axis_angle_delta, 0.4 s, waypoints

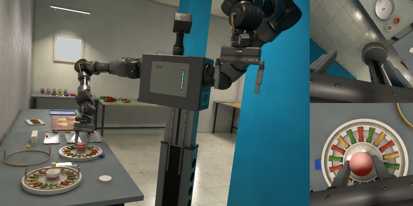R 281 -440 59, 34 18 -92, 47 -88 0, 51. L 489 403 486, 0 0 -100, 0 -100 0, 110. Base. Camera 1261 543 509, -87 -47 -13, -49 87 9

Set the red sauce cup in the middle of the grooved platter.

right position: -0.2 0.0 -0.2; rotation: 0.05 -0.10 0.99 0.5; gripper: 4.8
left position: 0.0 0.1 0.0
